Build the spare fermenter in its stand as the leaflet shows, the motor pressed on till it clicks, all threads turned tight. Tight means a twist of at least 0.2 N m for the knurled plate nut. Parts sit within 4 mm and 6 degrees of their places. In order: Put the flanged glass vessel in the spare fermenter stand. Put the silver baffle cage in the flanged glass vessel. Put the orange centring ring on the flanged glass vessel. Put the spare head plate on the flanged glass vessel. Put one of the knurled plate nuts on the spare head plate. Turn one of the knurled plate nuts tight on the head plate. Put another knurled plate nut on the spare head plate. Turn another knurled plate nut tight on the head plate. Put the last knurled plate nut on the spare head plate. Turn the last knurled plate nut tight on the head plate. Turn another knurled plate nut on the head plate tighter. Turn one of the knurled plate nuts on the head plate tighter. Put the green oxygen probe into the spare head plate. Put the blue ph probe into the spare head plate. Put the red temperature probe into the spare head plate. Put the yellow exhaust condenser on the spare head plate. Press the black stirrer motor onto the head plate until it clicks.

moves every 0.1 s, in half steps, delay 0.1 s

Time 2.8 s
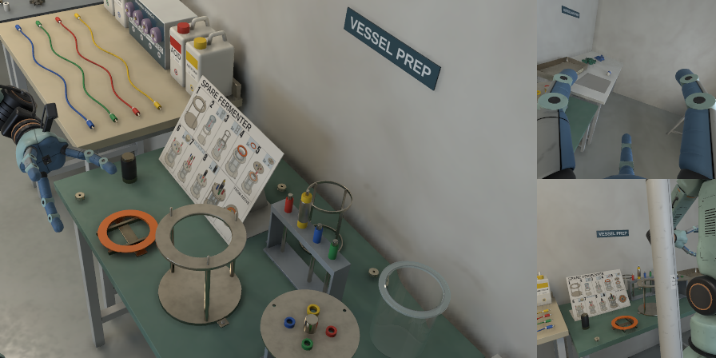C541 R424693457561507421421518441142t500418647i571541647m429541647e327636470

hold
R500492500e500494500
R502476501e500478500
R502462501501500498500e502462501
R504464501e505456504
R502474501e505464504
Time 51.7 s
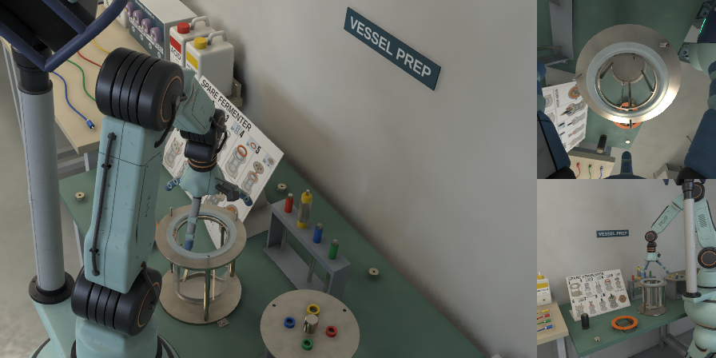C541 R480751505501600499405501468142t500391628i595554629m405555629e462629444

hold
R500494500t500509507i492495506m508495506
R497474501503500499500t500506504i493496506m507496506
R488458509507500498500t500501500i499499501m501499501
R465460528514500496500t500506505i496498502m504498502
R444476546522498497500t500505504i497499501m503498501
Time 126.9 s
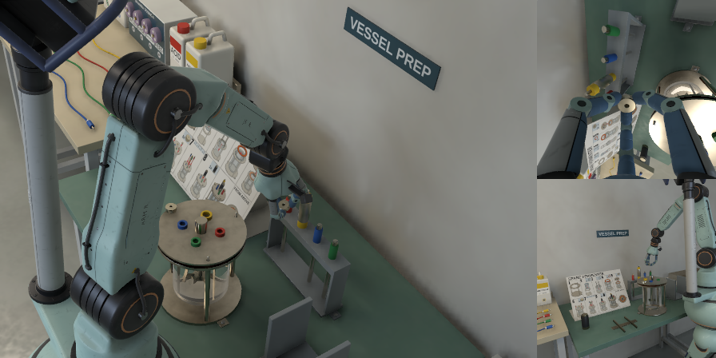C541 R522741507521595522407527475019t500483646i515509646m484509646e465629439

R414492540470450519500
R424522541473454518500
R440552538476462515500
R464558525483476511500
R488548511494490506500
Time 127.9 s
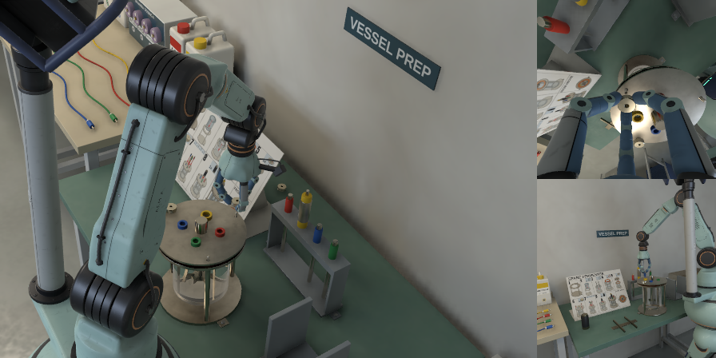C541 R499750517500600497430498429019t500483646i515509646m484509646e470634457

hold
hold
R500514500502496501500
R500528500502492501500
R500530500500492500500
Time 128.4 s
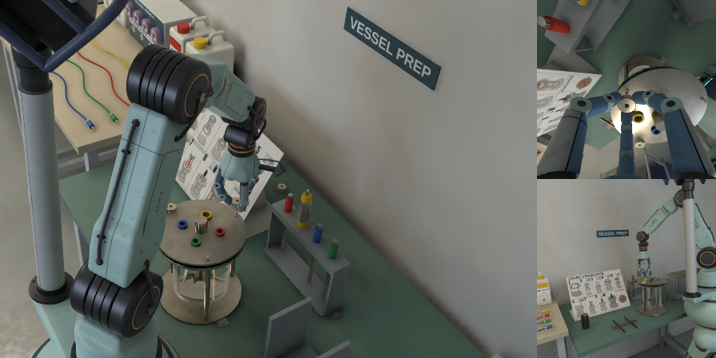C541 R499751517499600498431498428019t500483646i515509646m484509646e470635457

R500528500501494498500
R498524499
R498516499500498500500
R500508500
hold
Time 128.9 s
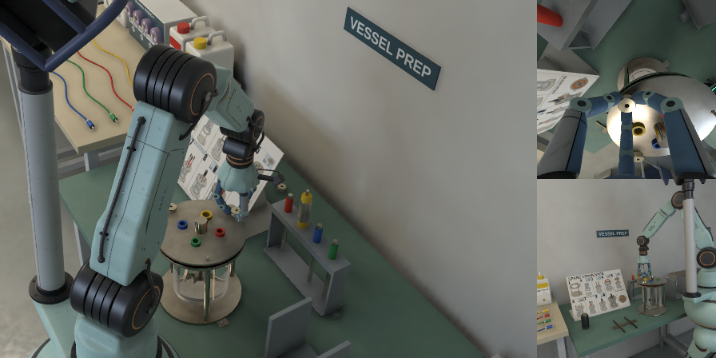C541 R498758517500600498434499425019t500483646i515509646m484509646e472636461

hold
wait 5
R501502498500508500500t500511495i486492493m513492494
R501502498500548500500i487493493
R501502498500592500500
R500502500500614500500
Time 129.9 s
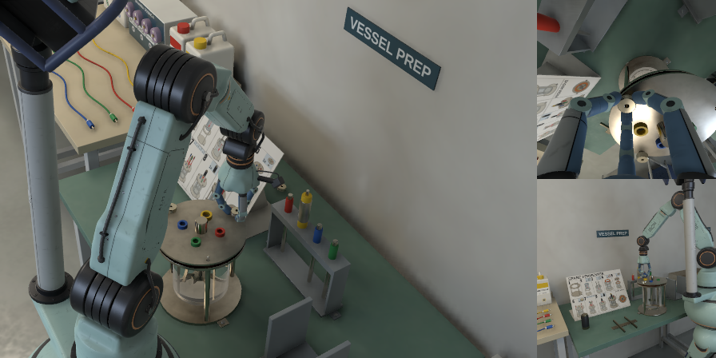C541 R499758517500600499424499435019t500483646i515509646m484509646e472636460

R500502500500618500500t500510495
R500502500500614500500
R500502500500616500500
R500502500500618500500
R500502500500616500500
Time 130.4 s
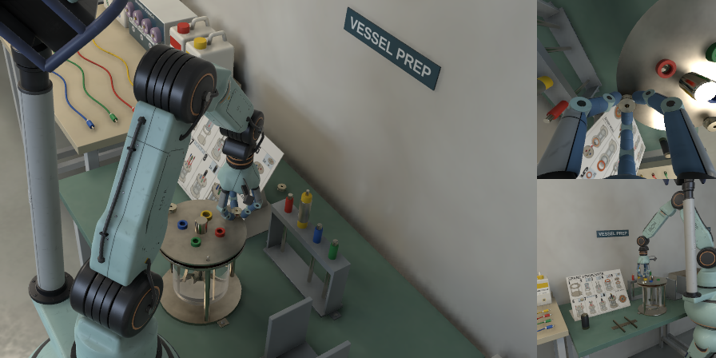C541 R499758517500600498403501526019t500483646i516509646m485510646e472636461

R500502500500616500500m511491494
R500502500500614500500
R500504500502616501500
R502504501502616501500
R502502501500618500500
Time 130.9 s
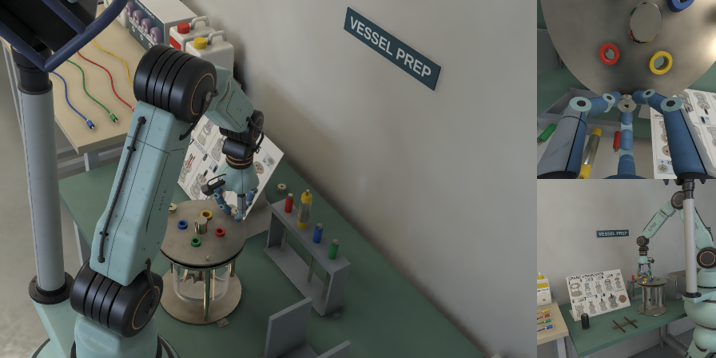C541 R498758517500600498489502599019t500483646i515509646m485509646e472636461

R502502501500616500500
R502502501500614500500
R502502501500616500500i486495494
R502504501500616500500
R503504499502616501500
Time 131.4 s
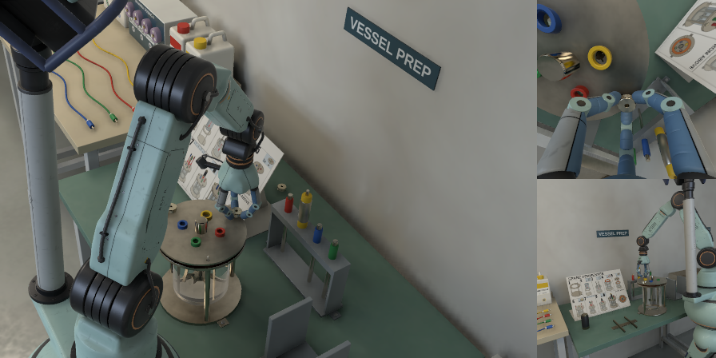C541 R498758517500600497584502555019t500483646i516508646m485509646e472637461

R503502499503614499500
R503502499500616500500
R503504499500616500500
R503504499500618500500
R501502498500618500500
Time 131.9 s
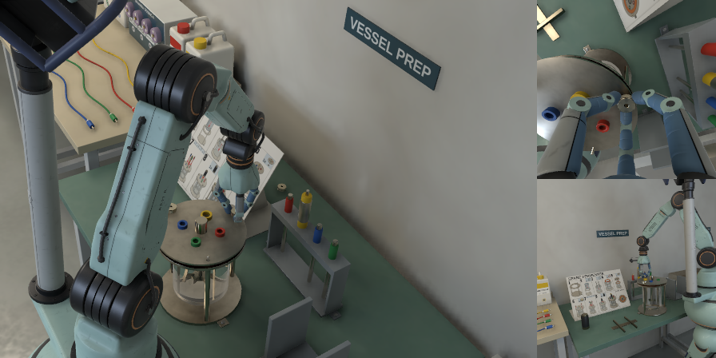C541 R498758517500600498587499451019t500482646i515509646m484508646e472637461

R501502498500616500500
R501504498500616500500
R501504498500608500500
R501502498500568500500
R500502500498524499500
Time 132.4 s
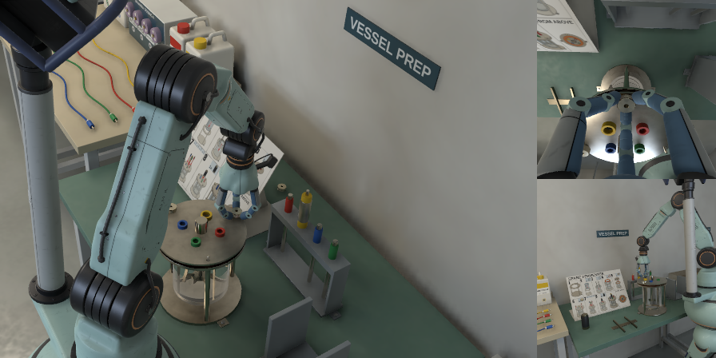C541 R498758517499600498499498400019t500483646i515509646m484508646e472636461

Ri488494494m512493494
hold
R501504498t500508497i491495496m509495496
Rt500503499i497498499m503498499
Rt500499500i501501500m499500500
Rt500497500i503502500m497501500
Rt500495500i504503500m496502500
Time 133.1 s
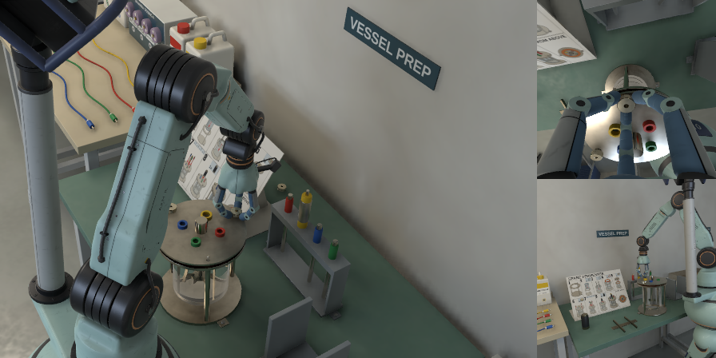C541 R498758517500600498488498401021t500482646i516509646m483509646e472637461

Rt500494500i505503500m495503500
hold
Rt500498500m497503500
R500500500500492500500
R500500500500452500500m500501500
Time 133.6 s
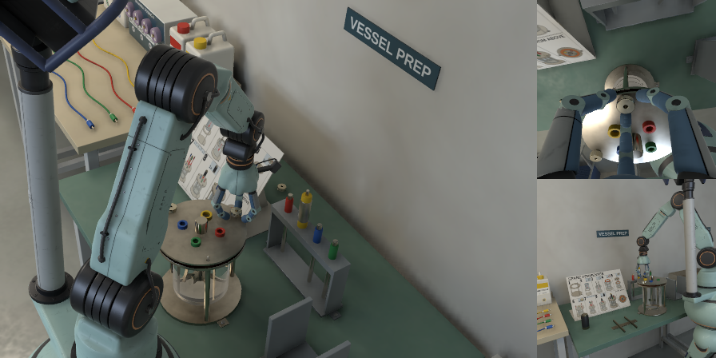C541 R498759517500600498488498401034t500475647i521512646m478512646e472637461

R500498500500408500500
R500498500500390500500
R500500500500388500500
R500500500499388502500
R500500500499386502500
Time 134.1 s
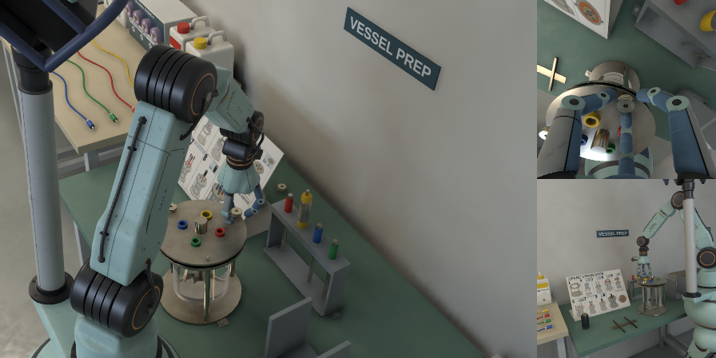C541 R498759517500600498563498422034t500475647i521512646m478513646e472637461

R500500500500384500500
R500500500500384500500
R500500500500386500500
R500500500500384500500
R500498500500386500500
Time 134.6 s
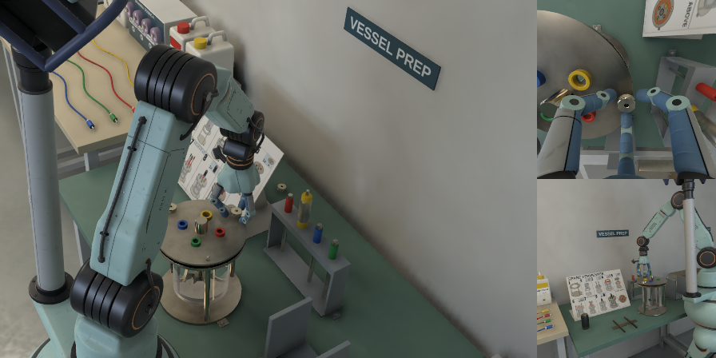C541 R498759517500600498598501520034t500475647i521512646m478513646e472637461

R500498500498384499500
R500500500498386499500
R500500500499386502500
R500500500499386502500
R500500500500386500500
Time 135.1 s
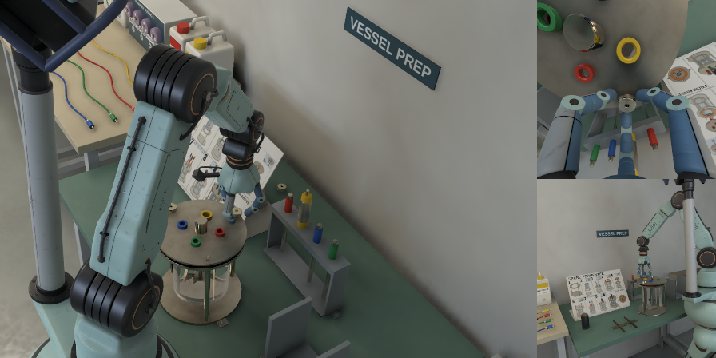C541 R498758517500600498527502596034t500475647i521512646m478513646e472636461

R500500500500384500500
R500500500500384500500
R500500500500384500500
R500500500498386499500
R500498500498384499500
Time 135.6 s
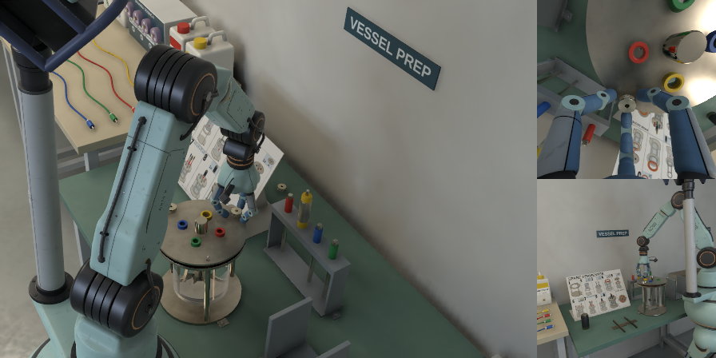C541 R498758517499600498427501568034t500475647i521512646m478513646e472636461

R499500502500386500500
R500500500500388500500
R500500500500386500500
R500500500500384500500
R500500500500394500500
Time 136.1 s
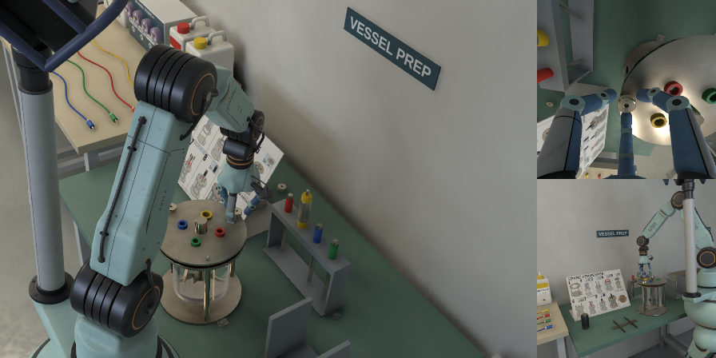C541 R498758517500600498403499477034t500475647i521512646m478513646e472636461

R500500500500434500500
R500498500500478500500
hold
R500500500
Rt500505500i497498500m503498500
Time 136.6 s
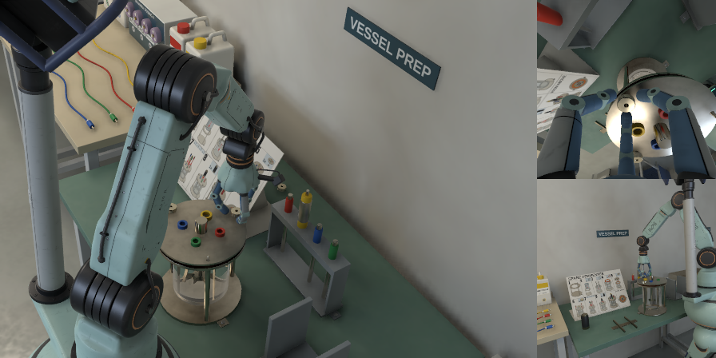C541 R498758517500600498435498424034t500475647i521513646m478513646e472636461

hold
R497500501t500505500m503498500
Rt500505500i497498500m504498500
R498500499500508500500t500505500i497498500
R500502500500548500500t500499500i497498501m504498501
